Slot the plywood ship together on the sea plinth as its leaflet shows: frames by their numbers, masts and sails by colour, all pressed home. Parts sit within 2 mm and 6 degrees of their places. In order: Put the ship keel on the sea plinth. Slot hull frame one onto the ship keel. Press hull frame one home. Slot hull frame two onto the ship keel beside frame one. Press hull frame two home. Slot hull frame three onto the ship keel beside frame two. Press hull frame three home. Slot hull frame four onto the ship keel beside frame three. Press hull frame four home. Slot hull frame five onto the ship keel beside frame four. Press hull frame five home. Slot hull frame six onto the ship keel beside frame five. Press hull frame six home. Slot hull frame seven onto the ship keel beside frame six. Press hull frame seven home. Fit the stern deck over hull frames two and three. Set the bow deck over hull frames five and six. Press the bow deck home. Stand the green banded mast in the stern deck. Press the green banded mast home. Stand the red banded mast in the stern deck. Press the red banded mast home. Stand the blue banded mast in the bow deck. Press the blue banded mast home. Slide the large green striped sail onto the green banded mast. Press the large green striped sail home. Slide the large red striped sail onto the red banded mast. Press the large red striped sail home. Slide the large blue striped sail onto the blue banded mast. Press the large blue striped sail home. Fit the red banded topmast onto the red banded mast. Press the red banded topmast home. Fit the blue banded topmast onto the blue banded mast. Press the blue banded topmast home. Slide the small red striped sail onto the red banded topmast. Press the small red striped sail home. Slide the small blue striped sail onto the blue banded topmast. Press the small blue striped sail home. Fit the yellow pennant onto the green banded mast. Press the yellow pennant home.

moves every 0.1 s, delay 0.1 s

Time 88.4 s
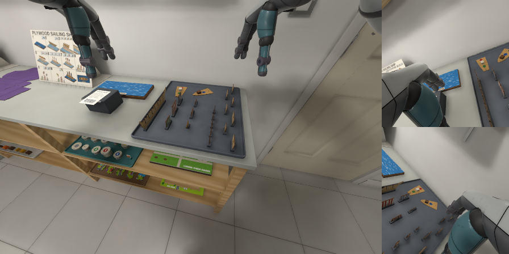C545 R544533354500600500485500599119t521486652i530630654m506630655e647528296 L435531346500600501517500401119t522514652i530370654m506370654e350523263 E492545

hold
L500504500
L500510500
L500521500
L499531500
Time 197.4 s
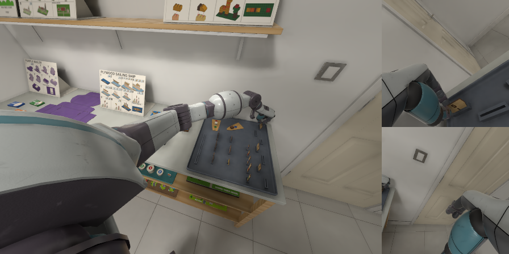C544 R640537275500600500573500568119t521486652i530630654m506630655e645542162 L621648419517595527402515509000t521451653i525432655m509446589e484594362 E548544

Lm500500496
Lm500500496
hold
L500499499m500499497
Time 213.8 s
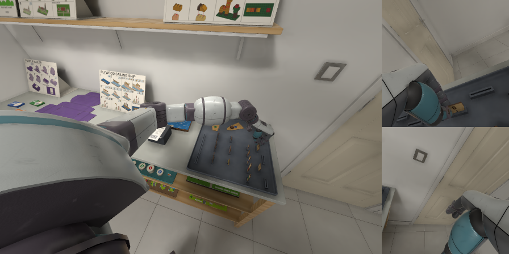C544 R640537275500600500573500568119t521486652i530630654m506630655e645542162 L599648372509600497401509505000t521453653i525433656m509446592e457594367 E548544

Lm500500496
Lt500493498m500500496
Lm500500496
hold
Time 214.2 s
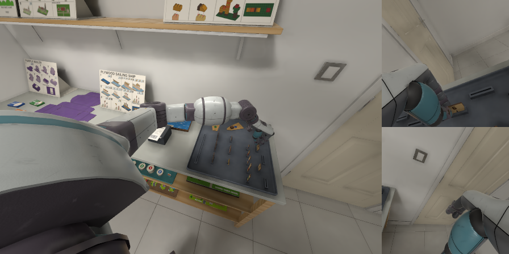C544 R640537275500600500573500568119t521486652i530630654m506630655e645542162 L599648372509600497401509505000t521453653i525434655m509446587e456594367 E548544

Lt501493498m500500496
L500496500
L500491501
L500486501m500499498
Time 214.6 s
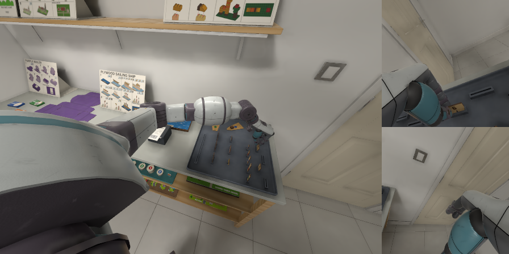C544 R640537275500600500573500568119t521486652i530630654m506630655e645542162 L599647372509600497401509505000t521453653i525434655m509446582e456593367 E548544

L499483501
L497475502
L492467504e492483508
L480463510
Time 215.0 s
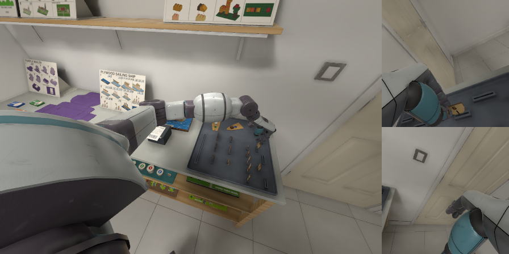C544 R640537275500600500573500568119t521486652i530630654m506630655e645542162 L598638373509600497401509505000t521453653i525434655m509445581e455589369 E548544

L468465515
L458475521
L453485523499499501500
L450494525
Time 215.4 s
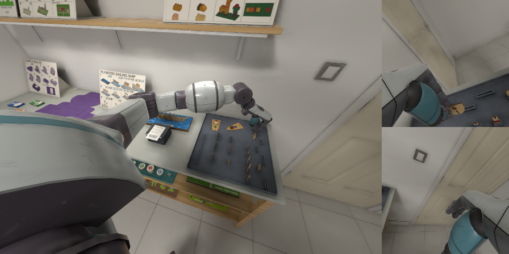C544 R640537275500600500573500568119t521486652i530630654m506630655e645542162 L585626379509600498401509505000t521453653i525434655m509445581e440582371 E548544

L449498525e453483498
L449500525500500500500
L449500525500499500500
L449500525
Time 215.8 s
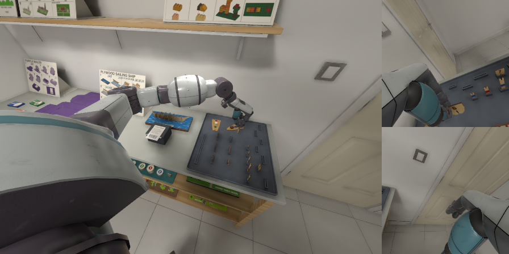C544 R640537275500600500573500568119t521486652i530630654m506630655e645542162 L564624389509600498400509504000t521453653i525434655m509445581e421575369 E548544

L449500525
L449499525
L449500525500499501500e463478490
L449500525e466476490
